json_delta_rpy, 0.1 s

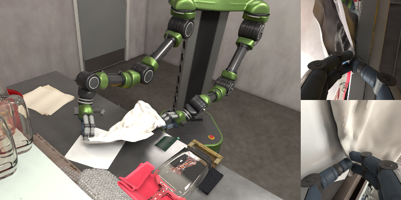R 695 -702 787, 85 14 -51, 41 42 81, 0, tips 0 -7 143, 12 5 145, -12 6 145. L 574 -388 759, 45 -88 15, 7 -13 -99, 0, tips 0 6 147, 12 -5 148, -12 -4 148. Camera 1350 -570 1403, -83 13 -55, 11 99 7

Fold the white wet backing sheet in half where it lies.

{"right": {"position": {"x": 0.3, "y": 0.1, "z": 1.9}, "rotation": {"roll": -1.1, "pitch": 1.1, "yaw": 0.5}, "grip": 0.16, "thumb": {"thumb_x": 0.0, "thumb_y": -3.9, "thumb_z": 1.1}, "index": {"index_x": 0.0, "index_y": 4.6, "index_z": 1.0}, "middle": {"middle_x": 0.0, "middle_y": 3.6, "middle_z": 1.1}}}
